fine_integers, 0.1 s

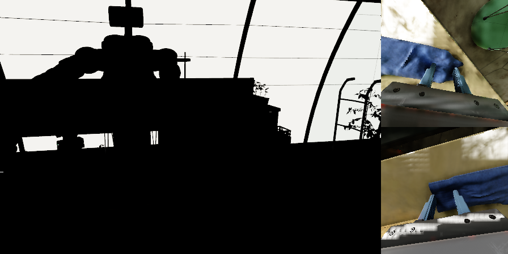R 835 -447 815, 0 0 -100, -100 0 0, 42. L 554 -291 814, 0 0 -100, -56 83 0, 41. Base. Camera 1862 -8 1282, -95 22 -23, 22 98 1
83524,-44734,81463,-22161,22244,-18,4198,55394,-29067,81425,9149,-30041,-11,4149,0,0,0

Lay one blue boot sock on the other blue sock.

83380,-44718,81354,-22167,22245,3,3598,55547,-29204,81265,9144,-30035,-49,3650,-3,1,-2
